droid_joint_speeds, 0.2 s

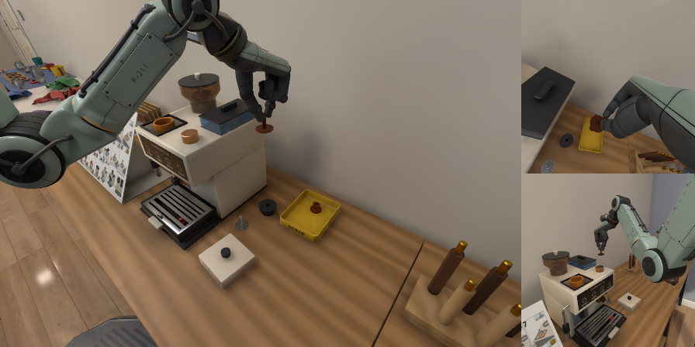R joints 44 21 108 14 -90 -15, 552 -359 1068, 6 -1 -100, 91 -40 6, 0, tips 19 45 148, 22 68 150, 8 54 76, -14 52 67. Torso joints 757. Camera 82 -630 1309, 68 42 -60, 49 -87 -6

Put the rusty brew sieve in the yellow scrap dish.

[0.13, 0.08, -0.63, -0.09, 0.58, 0.02, 1.00, 0.000, 0.000, 0.000, 0.000, 0.000, 0.000, 0.000, 0.000, 0.000, 0.000, 0.000, 0.000, 0.000]
